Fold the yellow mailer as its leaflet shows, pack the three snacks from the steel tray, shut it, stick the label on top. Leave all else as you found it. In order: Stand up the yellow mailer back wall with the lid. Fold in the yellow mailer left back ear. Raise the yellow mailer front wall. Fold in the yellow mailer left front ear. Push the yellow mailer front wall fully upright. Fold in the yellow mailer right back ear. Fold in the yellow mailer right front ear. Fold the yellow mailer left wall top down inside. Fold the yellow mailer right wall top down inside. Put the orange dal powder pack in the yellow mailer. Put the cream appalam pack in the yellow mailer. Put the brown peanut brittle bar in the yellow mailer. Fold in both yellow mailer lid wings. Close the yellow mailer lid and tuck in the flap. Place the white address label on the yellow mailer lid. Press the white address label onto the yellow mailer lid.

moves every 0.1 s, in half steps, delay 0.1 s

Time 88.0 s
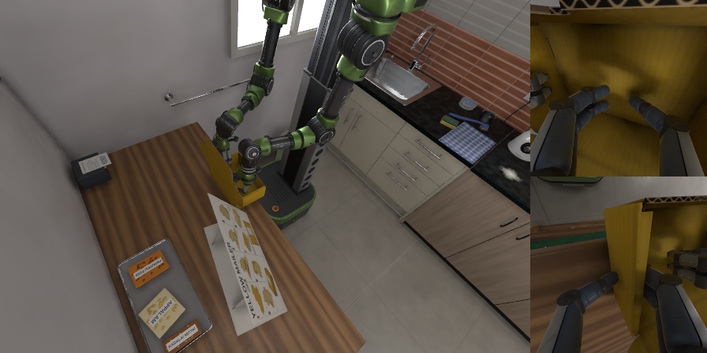C555 R474739432508593465557467425004t500493641i512513645m488513645e514683518 L492743404464592515549532419026t500523646i512479647m488479646e581685446

R503528495523500515500t500513494i500486494m500482493
R503526495515500509500t500513494i500485494m500483494 Lt500525503
hold
Lt500524503
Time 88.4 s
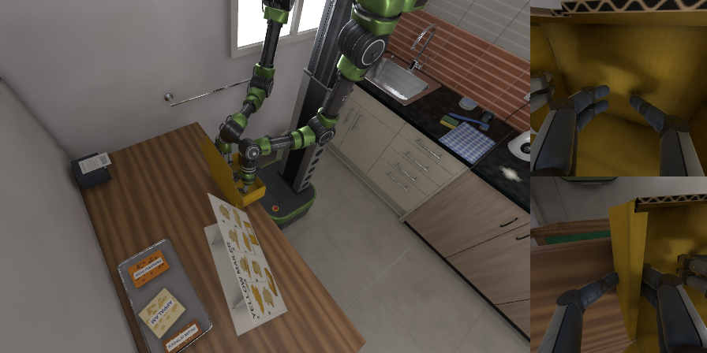C555 R474740432499597475559480422003t500494640i512514645m488514645e514681513 L492743404464592515549532419027t500523646i512479647m488479646e581685446

hold
hold
R502514496 L506480498501500502500t500533501i500491500m500491500
R502506496 L506436498499500506500t500544497i500483500m500483500
R502496496 L506394498496500508500t500552492i500475500m500475500
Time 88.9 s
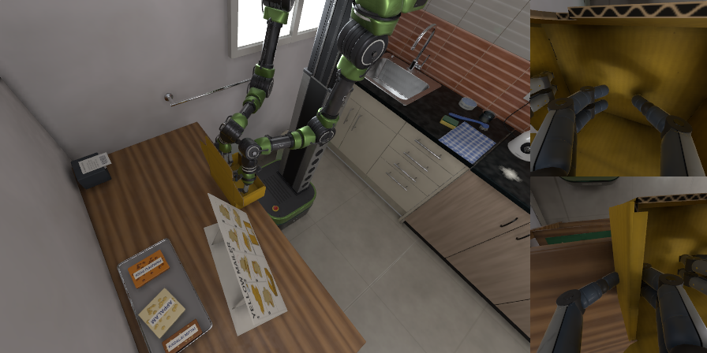C555 R474740432500597475559480422003t500494640i512514645m488514645e514681512 L492741404464592515549532419044t500537648i512476647m488476646e581685446

R503488497 L506370498496498511500t500526494i500472500m500472500
R504488499 L522368498496490514500t500507500i500472500m500472500
R503490503 L542374497495480517500t500495504i500479500m500479500
R498494510 L567388495495466522500t500493503i500487499
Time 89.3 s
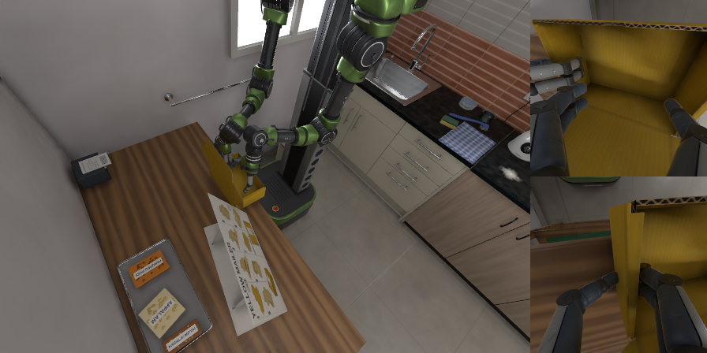C555 R474739431500597476559481422003t500493641i512514646m488513646e514682512 L494721403457590511549533420111t500572643i512444647m488444647e584686447

R490498516 L578402491496452527500t500495502
R478500528 L550428486508440535500
R468500536 L505450481519432543500
R454500545 L473464473530428550500
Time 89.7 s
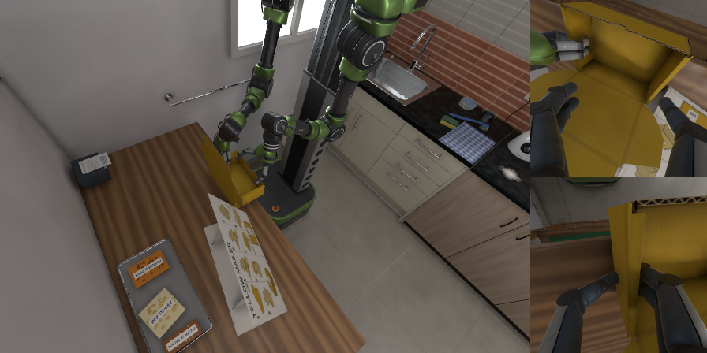C555 R472738434500597476559481422003t500493641i512514646m488513646e514682513 L504704401441581497563543436113t500566645i512435647m488436647e594685452

R444500548 L465470469533426551500
R434500548 L471470464536424548500
R428500545 L481472464538424547500
R424498536 L490474462541424544500
